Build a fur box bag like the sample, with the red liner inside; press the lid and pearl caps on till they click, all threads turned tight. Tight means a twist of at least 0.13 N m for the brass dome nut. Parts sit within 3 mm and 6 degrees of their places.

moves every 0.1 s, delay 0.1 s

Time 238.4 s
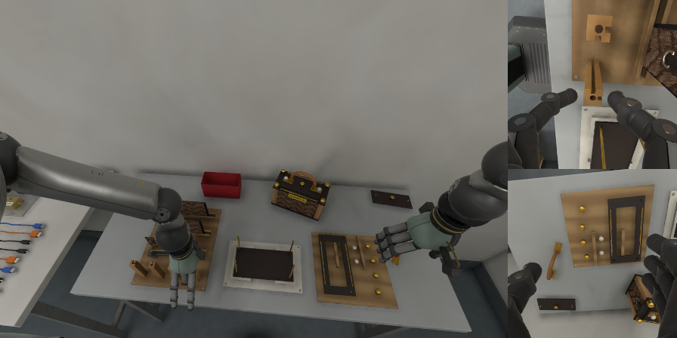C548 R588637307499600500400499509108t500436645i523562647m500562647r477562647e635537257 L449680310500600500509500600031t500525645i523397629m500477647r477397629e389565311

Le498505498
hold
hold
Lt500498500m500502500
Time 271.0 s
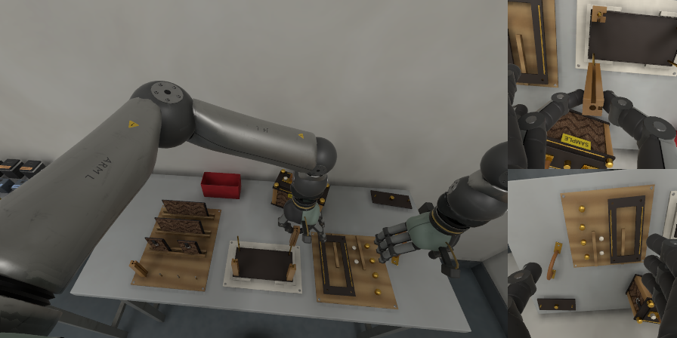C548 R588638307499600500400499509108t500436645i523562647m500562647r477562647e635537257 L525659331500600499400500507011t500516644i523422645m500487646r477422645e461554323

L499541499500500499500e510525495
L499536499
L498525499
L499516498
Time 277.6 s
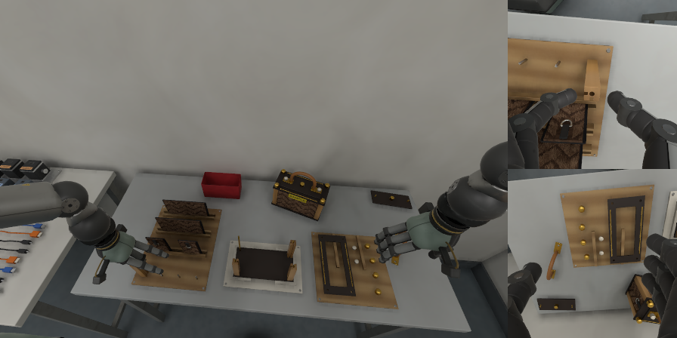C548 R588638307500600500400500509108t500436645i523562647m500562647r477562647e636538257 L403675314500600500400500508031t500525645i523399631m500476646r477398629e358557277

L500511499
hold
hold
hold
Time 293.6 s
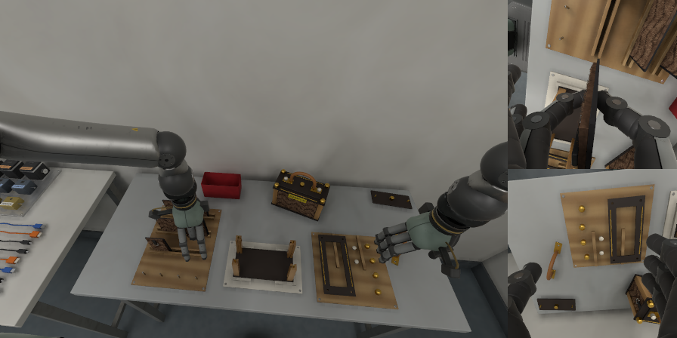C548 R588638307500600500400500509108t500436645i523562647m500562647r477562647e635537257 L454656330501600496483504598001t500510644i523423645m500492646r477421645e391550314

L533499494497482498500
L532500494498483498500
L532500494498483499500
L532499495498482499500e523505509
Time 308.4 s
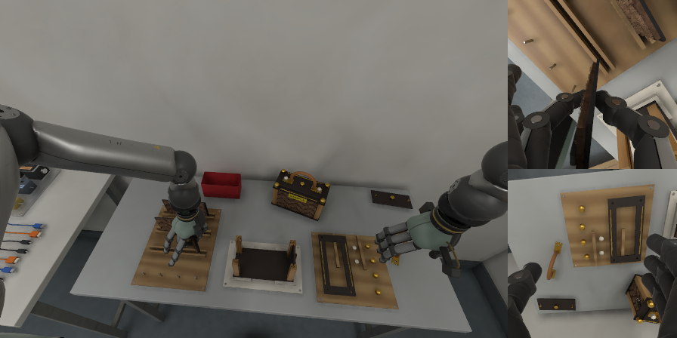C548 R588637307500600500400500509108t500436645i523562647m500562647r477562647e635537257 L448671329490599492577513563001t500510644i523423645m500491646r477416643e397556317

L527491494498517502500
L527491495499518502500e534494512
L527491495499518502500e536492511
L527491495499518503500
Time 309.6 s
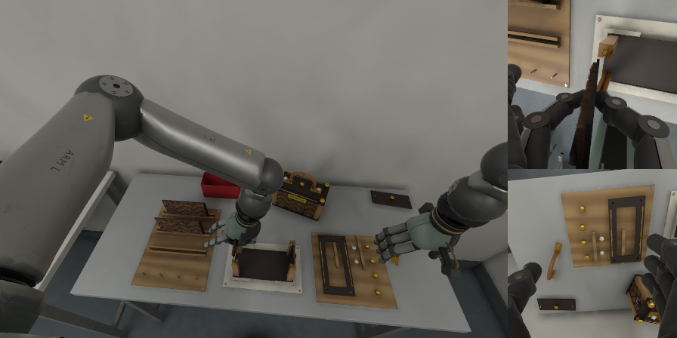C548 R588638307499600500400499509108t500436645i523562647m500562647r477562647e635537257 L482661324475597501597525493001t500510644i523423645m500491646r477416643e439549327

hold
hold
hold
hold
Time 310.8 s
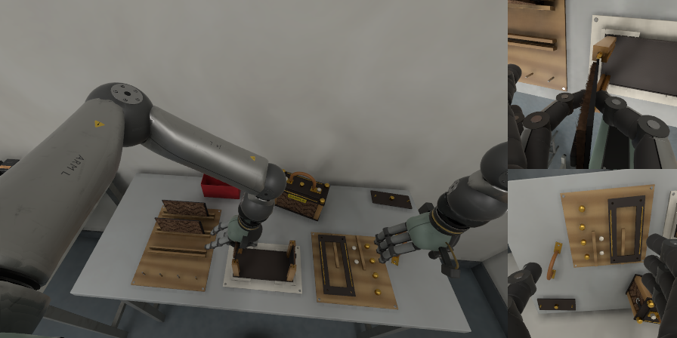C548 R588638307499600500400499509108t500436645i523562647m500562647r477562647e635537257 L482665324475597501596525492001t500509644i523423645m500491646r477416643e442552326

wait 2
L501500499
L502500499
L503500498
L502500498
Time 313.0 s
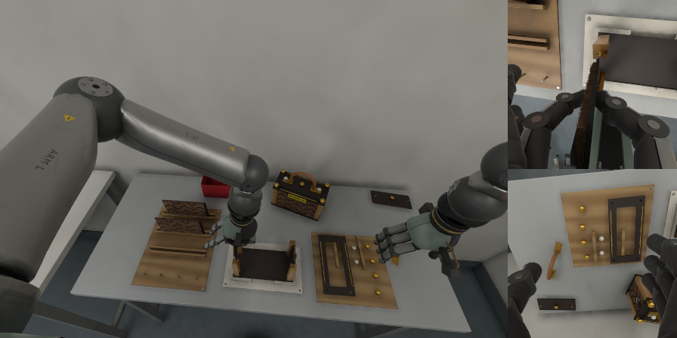C548 R588638307499600500400499509108t500436645i523562647m500562647r477562647e635537257 L481662324485599500599515492001t500510644i523423645m500491646r477416643e432550327

L499499499501500503500
L499499499500500503500
L500499499500500503500
L500499499501500503500
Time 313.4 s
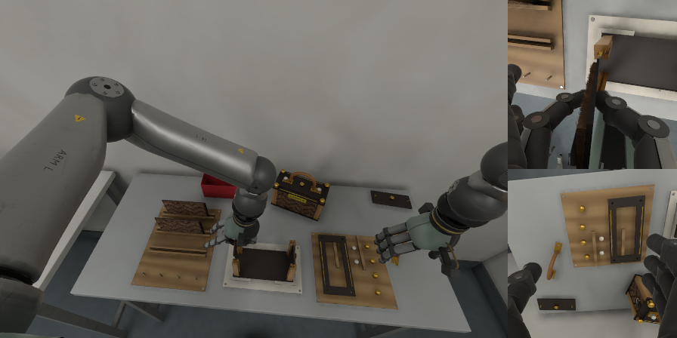C548 R588638307499600500400499509108t500436645i523562647m500562647r477562647e635537257 L482662324480598500598520492001t500510644i523423645m500491646r477416643e436550327

hold
L500499499500500502500t500476486m500541470
L499498499500500503500
hold
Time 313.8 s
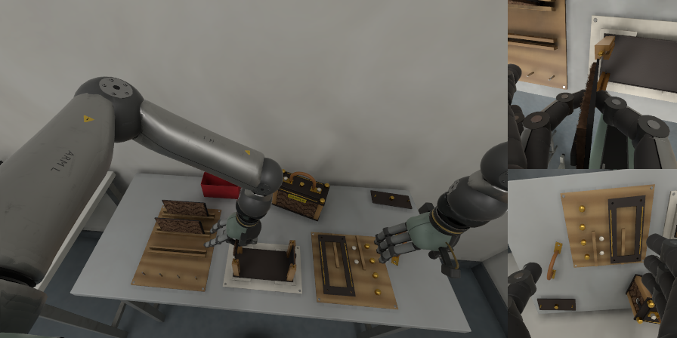C548 R588638307499600500400499509108t500436645i523562647m500562647r477562647e635537257 L482662324476597501597524492001t500510644i523423645m500491646r477416643e440550326

hold
hold
L499503499
L499507498
L499507498
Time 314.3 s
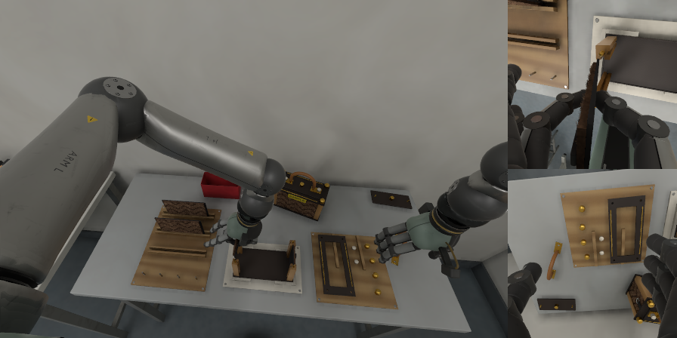C548 R588638307499600500400499509108t500436645i523562647m500562647r477562647e635537257 L482662324475597501597525492001t500510644i523423645m500491646r477416643e441550327

L499505499500500500500
L499503499
L499502499
hold
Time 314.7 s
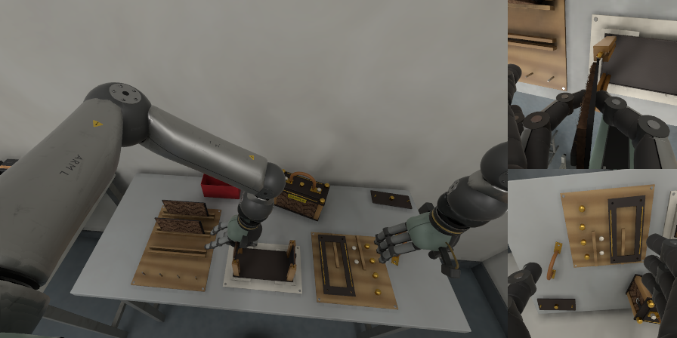C548 R588638307499600500400499509108t500436645i523562647m500562647r477562647e635537257 L482665324475597501597525492001t500510644i523423645m500491646r477416643e441552326

hold
L500500499
hold
L502500499
L503500499
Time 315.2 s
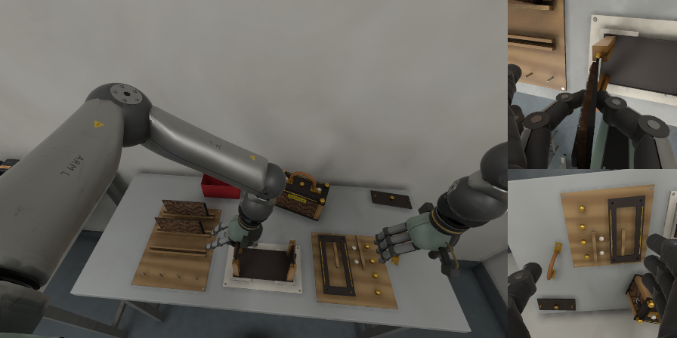C548 R588638307499600500400499509108t500436645i523562647m500562647r477562647e635537257 L482665324475597501597525492001t500510644i523423645m500491646r477416643e442552326

L503500498
L502500498
L500500499500500496500
L496500499499500492500
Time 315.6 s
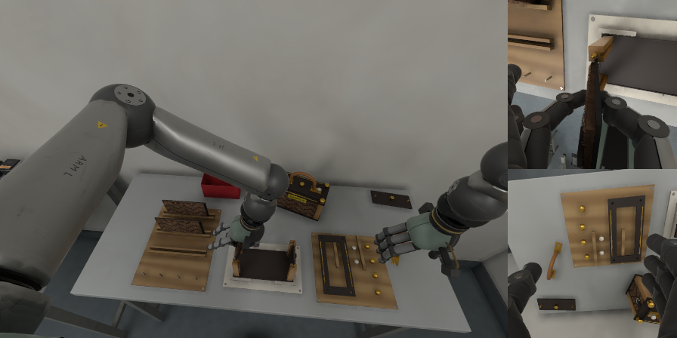C548 R588638307499600500400499509108t500436645i523562647m500562647r477562647e635537257 L484665324475597501596525492001t500510644i523423645m500491646r477416643e443553326

L493501500499500490500
L492502500499500491500
L494501499500500494500
hold
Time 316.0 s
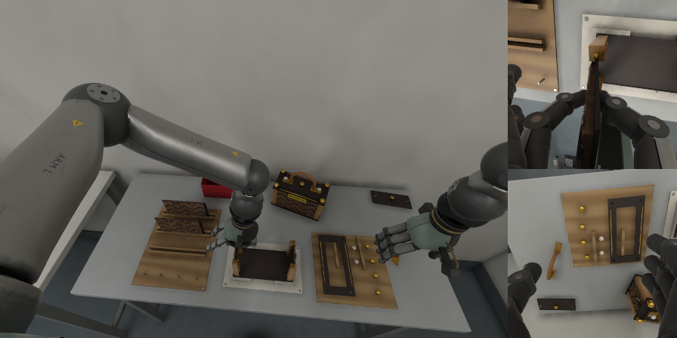C548 R588638307499600500400499509108t500436645i523562647m500562647r477562647e635537257 L482666324487599500599513492001t500510644i523423645m500491646r477416643e432553326

L500499499
hold
L499500499
L497503500500500497500
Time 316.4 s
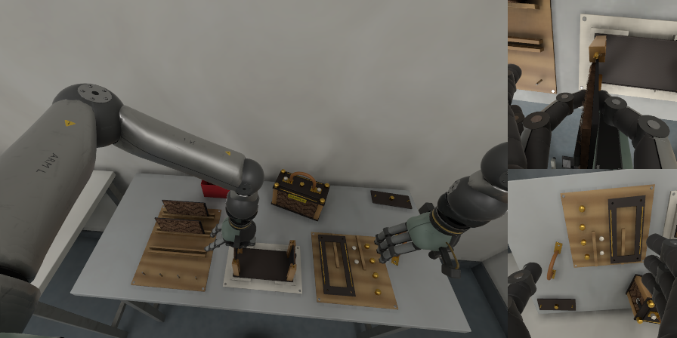C548 R588638307499600500400499509108t500436645i523562647m500562647r477562647e635537257 L481666324488599500599511492001t500510644i523423645m500491646r477416643e430553326

L495509500499500495500
L496524499e496514499
L497537500500500498500
L499543500
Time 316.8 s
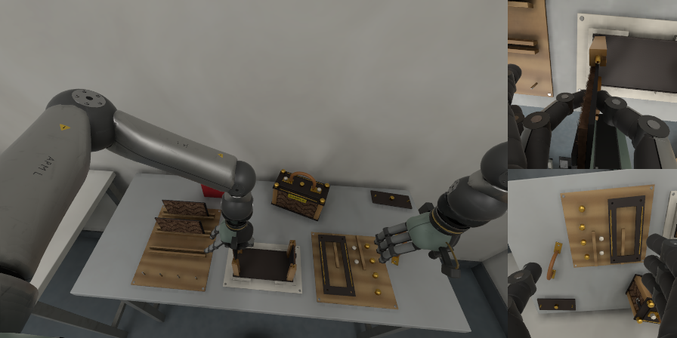C548 R588637307500600500400500509108t500436645i523562647m500562647r477562647e636537257 L481673324493600499599507491001t500510644i523423645m500491646r477416643e428558326

L499541499
L498531499
L498519499
L498509499
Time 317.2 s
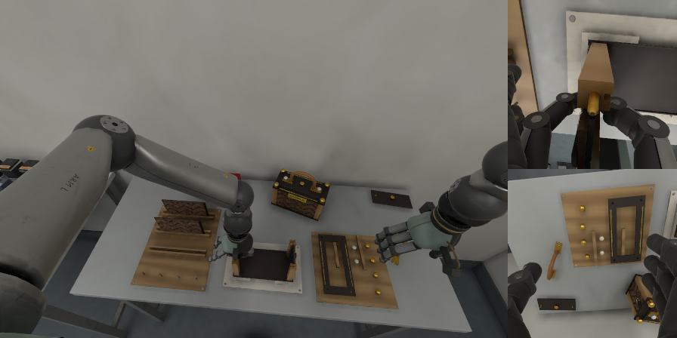C548 R588637307499600500400499509108t500436645i523562647m500562647r477562647e635537257 L480689325493600499599506491001t500510644i523423645m500491646r477416643e430568324

hold
hold
hold
Lt500487494m500523487r500498499
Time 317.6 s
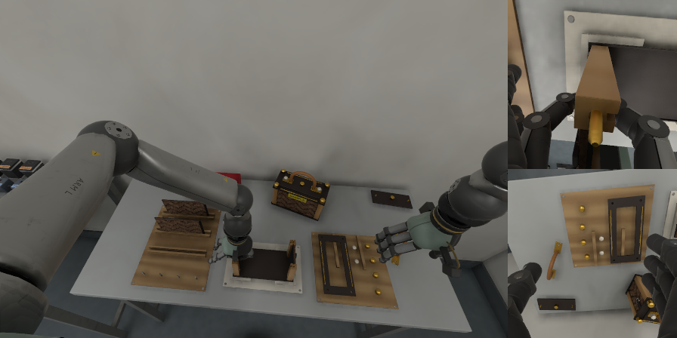C548 R588637307499600500400499509108t500436645i523562647m500562647r477562647e635537257 L480690325494600499599506491001t500510644i523423645m500491646r477416643e430569324

Lt500501500m500501500r500499500
Lm500499500
hold
Lt500500499m500500499r500501500
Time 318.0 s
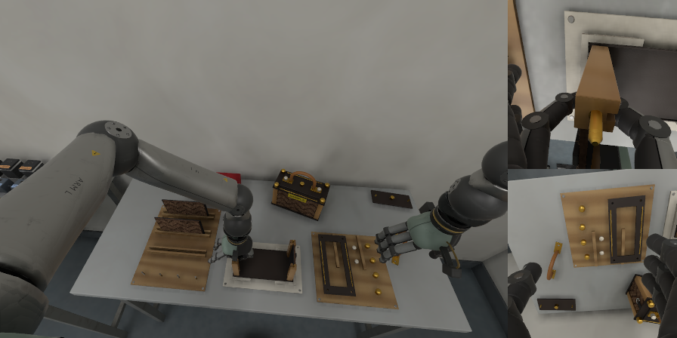C548 R588637307499600500400499509108t500436645i523562647m500562647r477562647e635537257 L480690325494600499599506491005t500512644i523423645m500489647r477415643e430568324

Lt500501500i500498499m500500499r500499500
Lt500505500i500494497m500495500r500497498
Lt500510500i500485492m500490500r500489493
Lt500511500i500483490m500490500r500489492
Lt500507500i500485490m500494500r500488491
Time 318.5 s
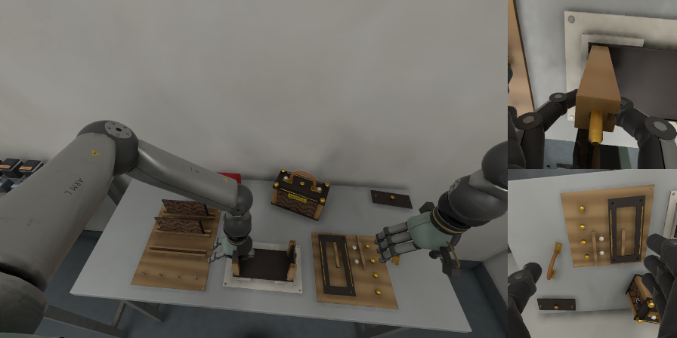C548 R588637307499600500400499509108t500436645i523562647m500562647r477562647e635537257 L480690325494600499599506491018t500518644i523413640m500483646r477409639e430568324

Li500489492r500492493
Li500493494
Lr500496497
Li500499499
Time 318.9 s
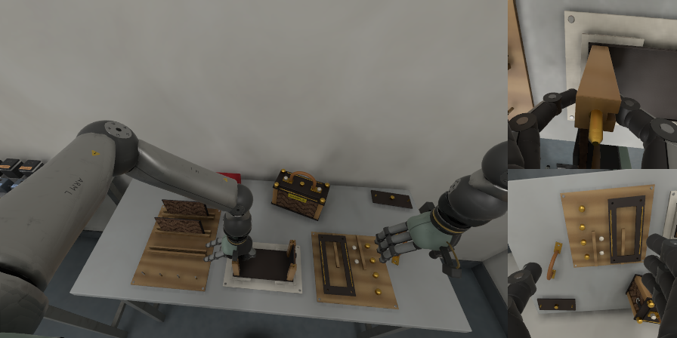C548 R588637307499600500400499509108t500436645i523562647m500562647r477562647e635537257 L480690325494600499599506491026t500523644i523399631m500479646r477402633e430568324

Lr500496496
Li500497498r500497497
Li500496496
L499494499i500498498
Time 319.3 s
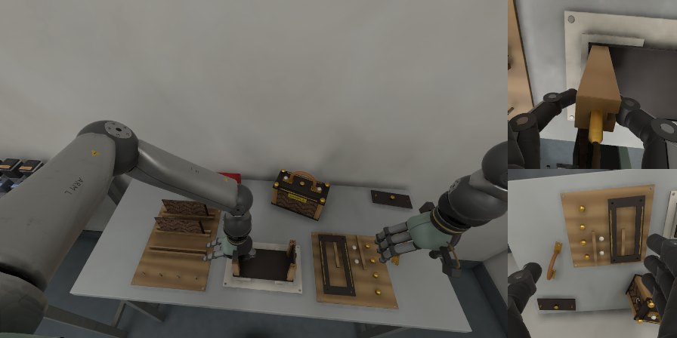C548 R588637307499600500400499509108t500436645i523562647m500562647r477562647e635537257 L480690325494600499599506491026t500523644i523399631m500479646r477398630e430568324

L500483499
L500469499500500499500
L499459499500500497500
L498457499500500496500
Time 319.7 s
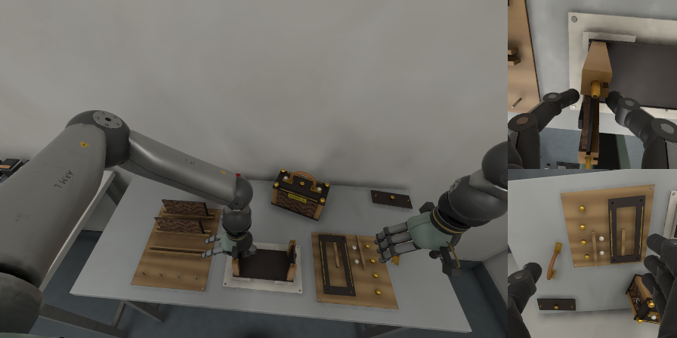C548 R588637307499600500400499509108t500436645i523562647m500562647r477562647e635537257 L480681324495600499600505491026t500523644i523398629m500479646r477398629e428564325

L498462499500500496500
L498474499
L498489499500500499500
hold
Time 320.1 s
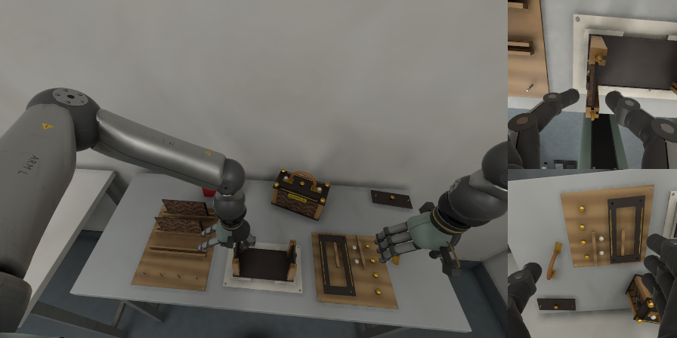C548 R588637307500600500400499509108t500436645i523562647m500562647r477562647e636537257 L480667325499600500600500491026t500523644i523398629m500479646r477398629e421554325

L500500499
hold
hold
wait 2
L498500499
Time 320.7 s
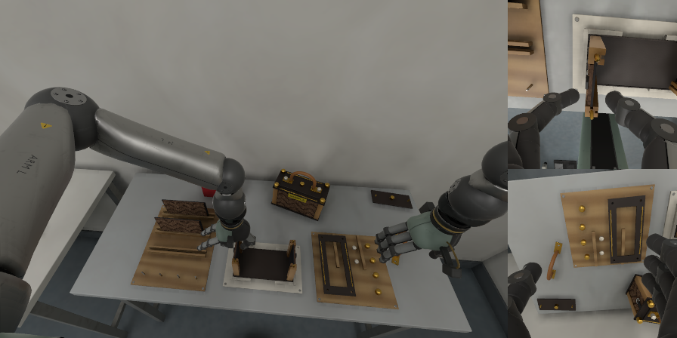C548 R588637307499600500400499509108t500436645i523562647m500562647r477562647e635537257 L480667324500600500600500491026t500523644i523398629m500479646r477398629e420553325

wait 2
L499499499
Lt500501501
Lt500508503i500504503m500492502r500504503
Lt500522506i500512510m500479504r500512510
Lt500541503i500521514m500461503r500522514
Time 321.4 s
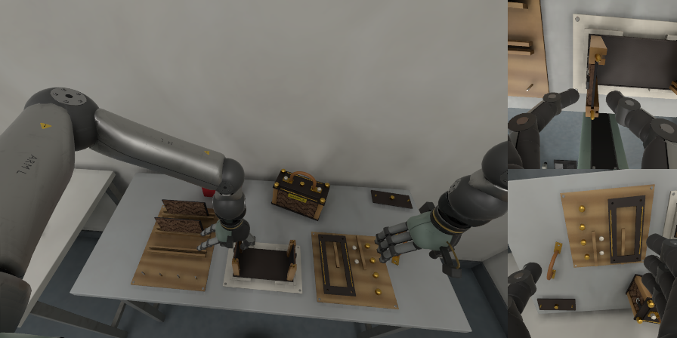C548 R588637307499600500400499509108t500436645i523562647m500562647r477562647e635537257 L480667324500600499600500491035t500527646i523400631m500474648r477400631e420553325

Lt500541499i500523513m500460499r500524514
Lt500533495i500516508
Lt500520495i500509504m500483496
Lt500511496
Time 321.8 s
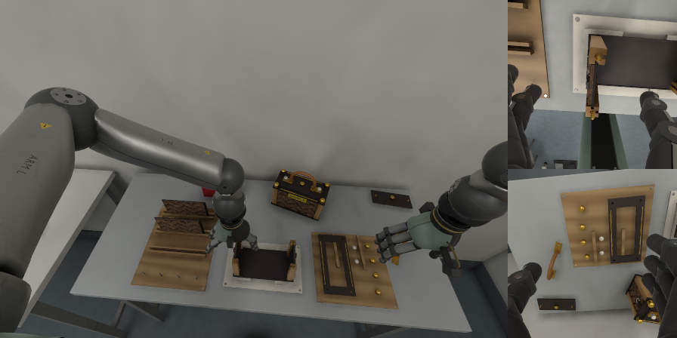C548 R588637307499600500400499509108t500436645i523562647m500562647r477562647e635537257 L480667324500600499600500491119t500569647i523423645m500433649r477424646e420553325

Lt500505498
L497498500500499500500t500500499i500503500m500500499r500503500e499497500
L486492504500491500500t500495499i500506500m500505499r500506500e488491498
L472486511500481500500t500492500i500508500m500508500r500508500
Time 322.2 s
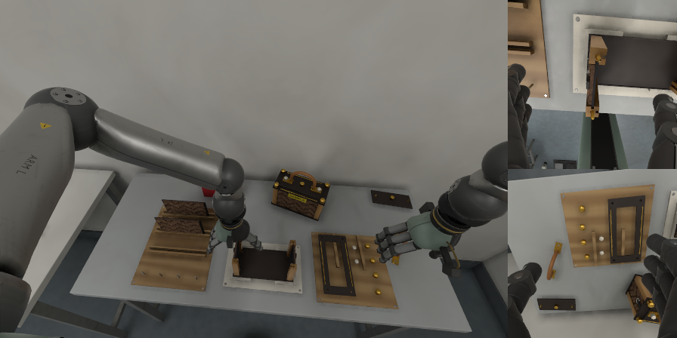C548 R588637307499600500400499509108t500436645i523562647m500562647r477562647e635537257 L480667325500600499600500492126t500575645i523427647m500427647r477426647e420553325

L456489518500469500500t500490500i500509500m500509500r500509500
L443495524500461500500t500490500i500510500m500510500r500510500
L437499526500457500500t500492500i500510500m500510500r500511500
L439500526500457500500t500494500i500510500m500510500r500511500
